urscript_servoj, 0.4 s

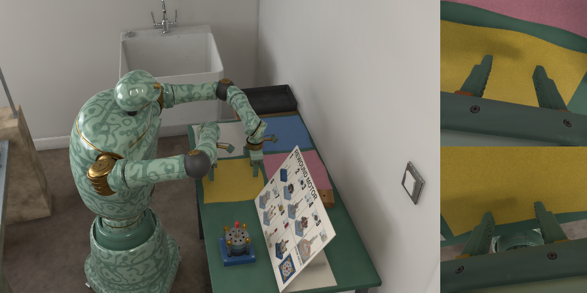R joints 118 -4 -105 101 -105 86 -123, 389 82 46, -1 0 -100, 33 -95 0, 55. L joints 102 31 -90 92 122 -108 114, 560 138 45, 0 0 -100, 32 -95 0, 56. Torso joints 199. Base. Camera 740 -1280 1335, -17 75 -63, 98 20 -2
servoj([2.0573, -0.0613, -1.8319, 1.7665, -1.8256, 1.5005, -2.1410]) # right
rq_move(129) # right
servoj([1.7803, 0.5363, -1.5649, 1.6007, 2.1322, -1.8844, 1.9908]) # left
rq_move(126) # left
set_torso([0.199])
set_base([0.000, 0.000, 0.0000])

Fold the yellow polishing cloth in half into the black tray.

servoj([2.0113, -0.0652, -1.8762, 1.7555, -1.8602, 1.4589, -2.1243]) # right
servoj([1.7265, 0.5241, -1.5679, 1.5782, 2.0637, -1.8405, 1.9607]) # left
set_base([0.000, 0.000, 0.0003])
